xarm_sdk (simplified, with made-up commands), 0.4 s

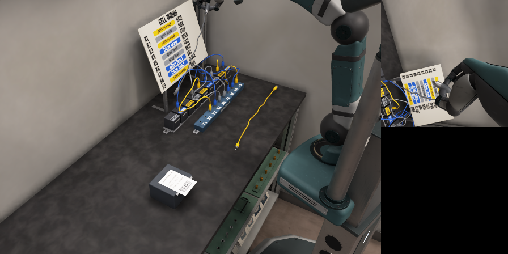R 606 92 548, 37 -30 -88, 77 63 11, 2, tips 19 34 106, 19 56 107, 7 45 63. Base. Camera -303 957 1027, 59 -51 -63, -66 -76 0
arm.set_servo_cartesian([606.5, 92.1, 548.3, 173.2, 27.7, 126.3])
arm.set_gripper_position(14)
arm.move_thumb(18.8, 34.3, 105.7)
arm.move_index(18.6, 56.3, 107.2)
arm.move_middle(6.6, 45.5, 62.6)
base.move(0.0, 0.0, 0.0)

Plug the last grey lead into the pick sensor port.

arm.set_servo_cartesian([534.3, 11.7, 548.3, 178.3, 25.4, 120.5])
arm.set_gripper_position(0)
arm.move_thumb(20.6, 50.1, 96.8)
arm.move_index(22.5, 40.6, 97.3)
arm.move_middle(6.6, 45.4, 62.7)
base.move(0.1, 0.0, 0.0)
